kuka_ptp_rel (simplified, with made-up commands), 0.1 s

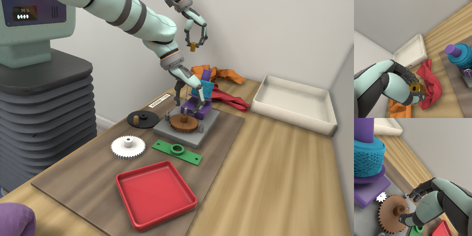R joints 109 20 -102 75 -134 69 -108, 593 67 858, 0 0 -100, 100 4 0, 40, tips 13 13 105, 18 65 106, 3 65 105. L joints 132 86 -124 127 87 -77 119, 492 300 972, 0 0 -100, -90 -43 0, 21, tips 12 -21 105, 18 -53 105, 3 -55 105. Torso joints 192. Base. Camera 791 -440 1141, -34 78 -52, 88 46 11

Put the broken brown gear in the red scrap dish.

R: PTP_REL {A1 -0.94, A2 -0.63, A3 -0.42, A4 -0.70, A5 -0.69, A6 -0.62, A7 0.69}
R: GRIP(30.8)
R: SET_thumb({thumb_x 0.1, thumb_y 2.1, thumb_z 0.0})
R: SET_index({index_x 0.0, index_y -3.0, index_z 0.0})
R: SET_middle({middle_x 0.0, middle_y -1.9, middle_z 0.0})
L: GRIP(6.1)
